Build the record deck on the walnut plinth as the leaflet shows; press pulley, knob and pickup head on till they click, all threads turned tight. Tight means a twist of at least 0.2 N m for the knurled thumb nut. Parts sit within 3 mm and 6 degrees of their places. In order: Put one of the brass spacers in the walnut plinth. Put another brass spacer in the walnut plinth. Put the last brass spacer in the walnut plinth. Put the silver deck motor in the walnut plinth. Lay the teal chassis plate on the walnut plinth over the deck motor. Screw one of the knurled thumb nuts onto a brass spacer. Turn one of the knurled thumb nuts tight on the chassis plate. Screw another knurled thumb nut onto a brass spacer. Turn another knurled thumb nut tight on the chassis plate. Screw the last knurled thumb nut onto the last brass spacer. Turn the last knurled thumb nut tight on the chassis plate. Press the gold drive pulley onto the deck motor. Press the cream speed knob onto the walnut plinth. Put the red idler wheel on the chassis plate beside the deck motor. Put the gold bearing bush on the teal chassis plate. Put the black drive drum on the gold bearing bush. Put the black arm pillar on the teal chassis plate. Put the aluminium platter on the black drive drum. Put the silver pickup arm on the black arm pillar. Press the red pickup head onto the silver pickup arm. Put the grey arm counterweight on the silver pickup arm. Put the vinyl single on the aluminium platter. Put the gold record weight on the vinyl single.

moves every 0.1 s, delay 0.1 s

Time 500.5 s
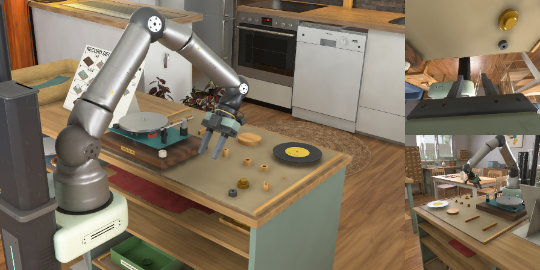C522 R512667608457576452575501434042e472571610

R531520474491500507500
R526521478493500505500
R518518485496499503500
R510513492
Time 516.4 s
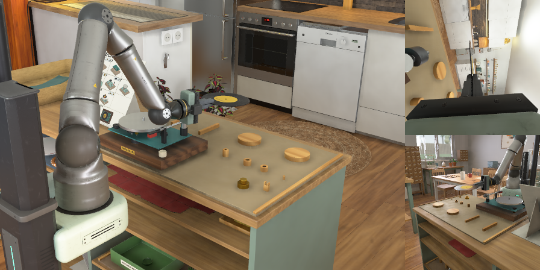C522 R507644682575505566504400503001e420563622

R451493506501506498500
R450494505501506499500
R449496505500505500500
R450497503500505500500
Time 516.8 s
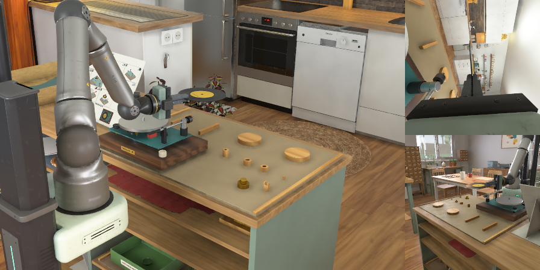C522 R487642685580503560503400502001e409561618

R449499503501505500500
R449501502500504500500
R450504501500504500500
R450508501500504501500
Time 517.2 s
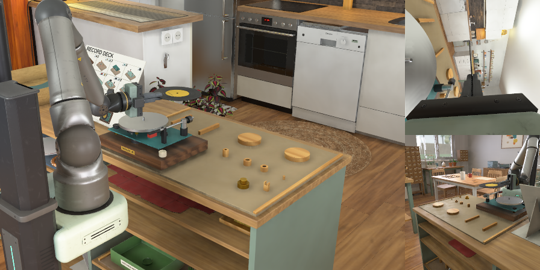C522 R461641685584504554503400502001e395560613

R451513501499504501500
R456519500499503501500
R463525500500502501500
R476525500500502500500
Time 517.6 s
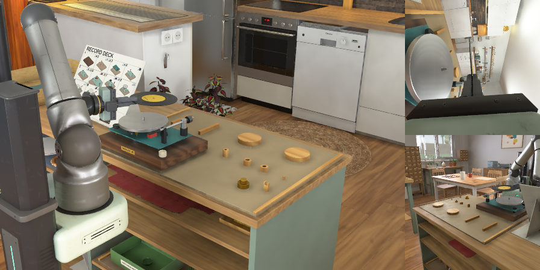C522 R441648685587506549505400503001e385566615

R488522500
R496515500
R499508500
hold
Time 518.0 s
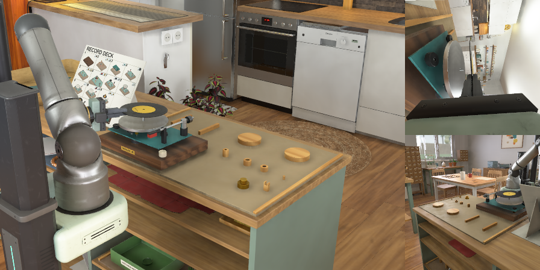C522 R435657685587506548505400503001e381572618

hold
hold
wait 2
R500504500
R499508500
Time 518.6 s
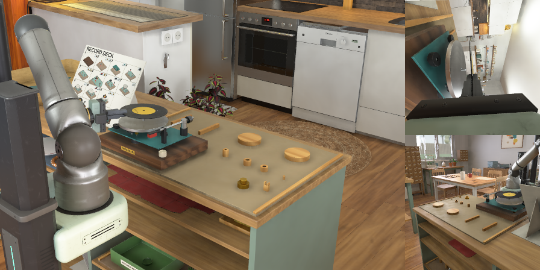C522 R435657685587506548505400503001e381573619

R499510500
R499510500
R499509500
R499507500
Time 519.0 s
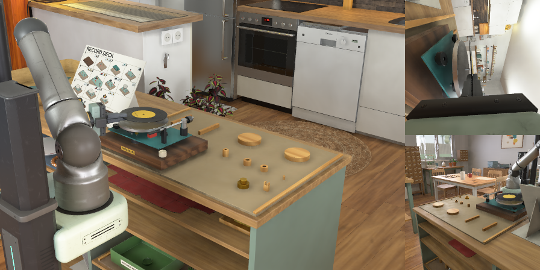C522 R435662685587506548505400503001e380576621

R500505500
R500505500e495505501
R500506500
R500505501
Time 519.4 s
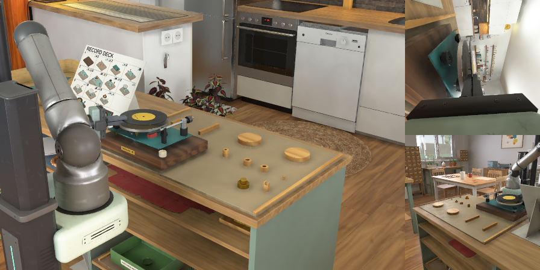C522 R435664685588505548504400503001e378578622

hold
R500500501
hold
hold
R500498501500499500510
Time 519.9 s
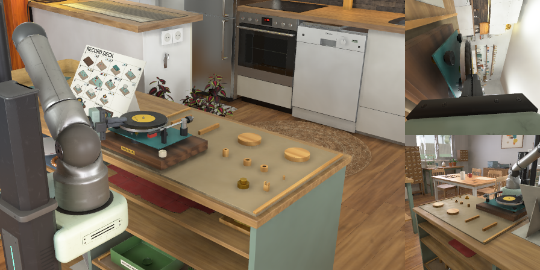C522 R435665685588506548505400503001e378578622

R500496501500499500509
hold
hold
hold
hold
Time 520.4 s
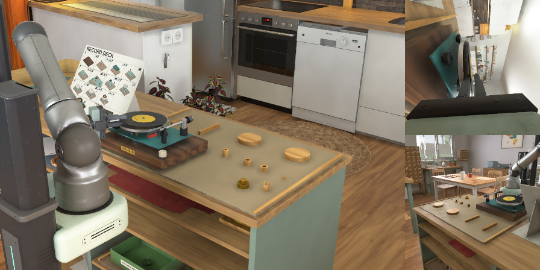C522 R435664685587506548505400503010e378577621

hold
R493500496
R485500491
R478499488
R478497488
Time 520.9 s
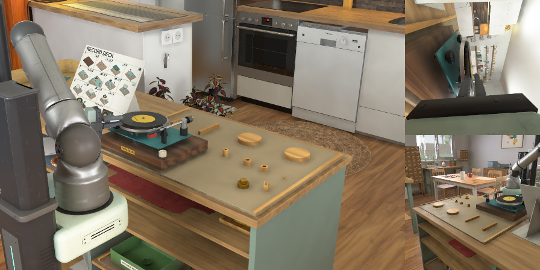C522 R429664682587506549505400503010e376577619

R492486492
R509476499499499500500
R528474504498498500500
R541477507497497501500
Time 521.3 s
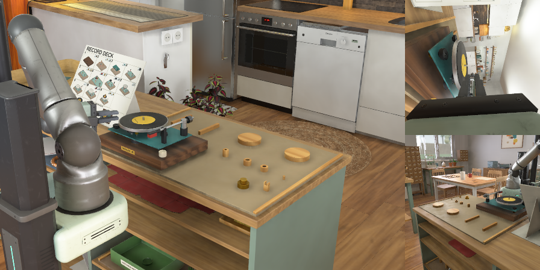C522 R432655681586506550505400504010e381569614

R547483506497497501500
R550488504496497501500
R550492501495497502500
R551494498495498503540
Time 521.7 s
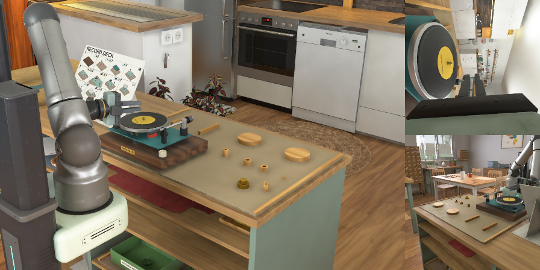C522 R454649683584512553507401511010e394561613

R551496495494498503540
R551499493493498503540
R550500490493499505511
R550502487493500506500
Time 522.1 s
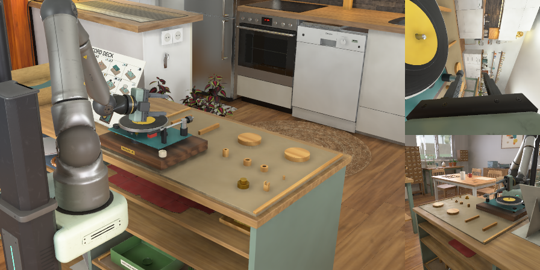C522 R474648681582520554511403520054e404557612

R549503483492500506500
R548504481491500507500
R547505478491501508500
R545506475490501509500
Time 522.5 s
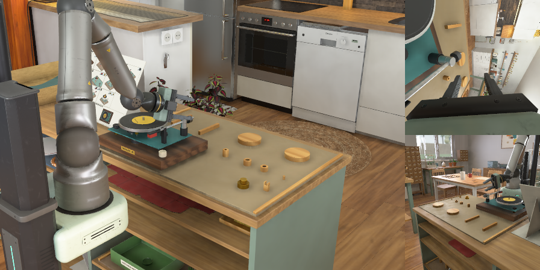C522 R499650672579537549522408534054e419552607

R543508472490501511500
R542509469490502512500
R539511466489503513500
R536511464489504514500
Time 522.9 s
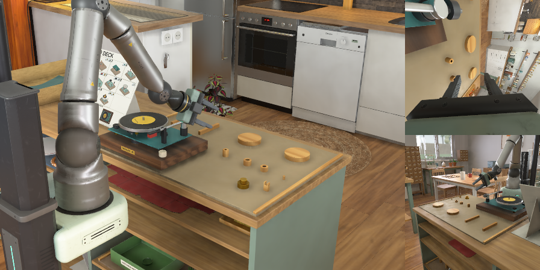C522 R518654658572558539539421547054e430550602

R533512461489504516500
R530514458489505518500
R526516455489506520500
R522518455489506522500
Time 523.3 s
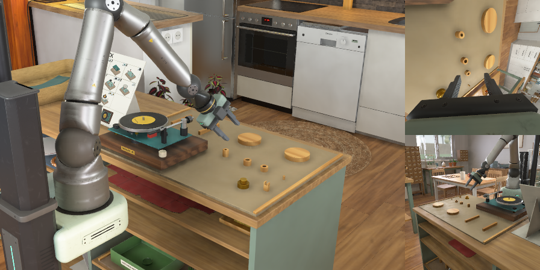C522 R532660639555581522561443555054e440550599

R517521453490507525500e531511505
R511523453490507527500
R505526457492507527500
R500528463494507526500
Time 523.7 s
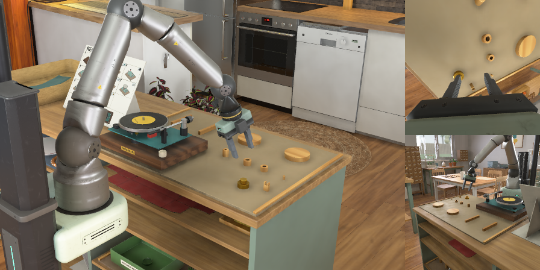C522 R537671619520598505582480553054e456557602

R498524475496506519500
R498518487498503511500
R498511494499501505500
R500507498
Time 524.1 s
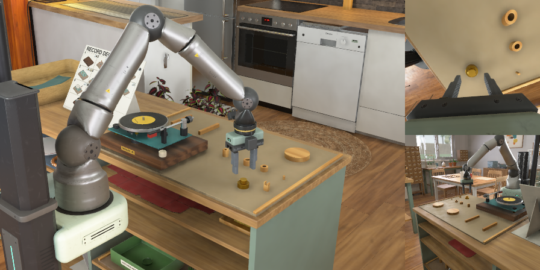C522 R537679611501600500587499549054e466563604

hold
R500501500500500500500
hold
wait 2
R500505500
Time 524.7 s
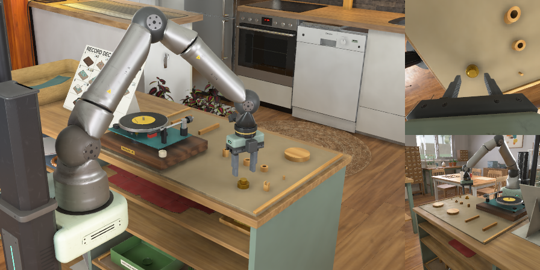C522 R537680611500600500587500548054e467564604

R499512500
R499520500
R500522500
R500518500
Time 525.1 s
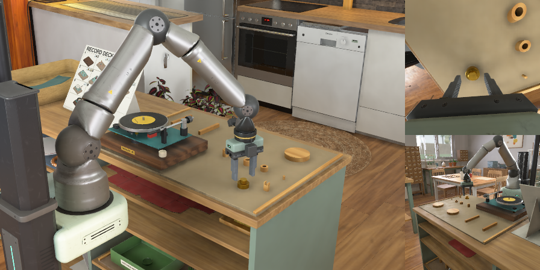C522 R536686611500600500587500548054e470567606

R500511500e504507505
R500507500
hold
R500501500
